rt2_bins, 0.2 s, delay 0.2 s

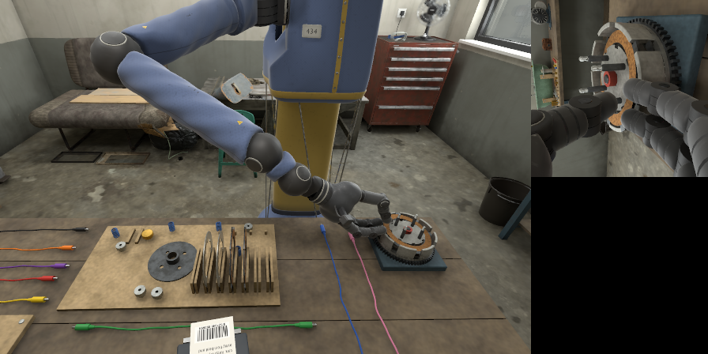R 711 98 94, -3 87 -49, 2 -49 -87, 3, tips 0 -13 175, 15 12 177, -15 13 178. Base. Camera 1228 -190 579, -82 -1 -57, -2 100 1

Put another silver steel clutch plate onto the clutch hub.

0 128 125 130 128 128 128 244 128 127 129 128 129 129 128 129 128 128 128 128
